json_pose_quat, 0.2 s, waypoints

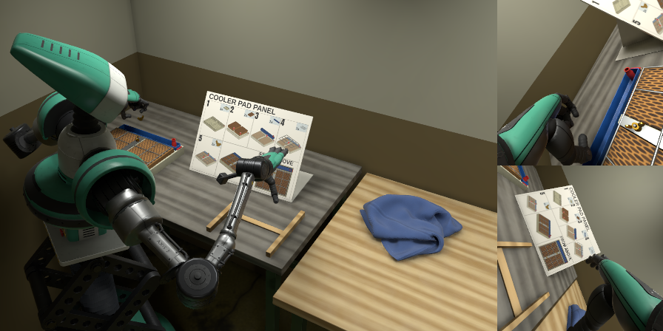R 513 -206 1031, 51 -1 -86, 50 82 28, 96, tips 15 -33 109, 21 127 110, 4 128 111, -12 128 107, -30 122 87. L 341 559 940, 18 16 -97, -98 4 -17, 20, tips 16 -22 106, 17 -72 107, 7 -43 74, -10 -40 66, -21 -39 60. Base. Camera -179 -1250 1923, 41 72 -56, 87 -50 -1
{"right": {"position": [0.513, -0.206, 1.031], "rotation": [0.251, 0.295, 0.919, 0.073], "gripper": 0.096, "thumb": [0.015, -0.033, 0.109], "index": [0.021, 0.127, 0.110], "middle": [0.004, 0.128, 0.111], "ring": [-0.012, 0.128, 0.107], "little": [-0.030, 0.122, 0.087]}, "left": {"position": [0.341, 0.559, 0.940], "rotation": [0.120, -0.694, 0.710, -0.004], "gripper": 0.020, "thumb": [0.016, -0.022, 0.106], "index": [0.017, -0.072, 0.107], "middle": [0.007, -0.043, 0.074], "ring": [-0.010, -0.040, 0.066], "little": [-0.021, -0.039, 0.060]}, "base": [0.000, 0.000, 0.000]}

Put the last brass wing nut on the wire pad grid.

{"right": {"thumb": [0.015, -0.034, 0.108], "index": [0.021, 0.128, 0.109], "little": [-0.030, 0.123, 0.086]}, "left": {"position": [0.352, 0.585, 0.935], "rotation": [0.172, -0.777, 0.604, -0.023]}}
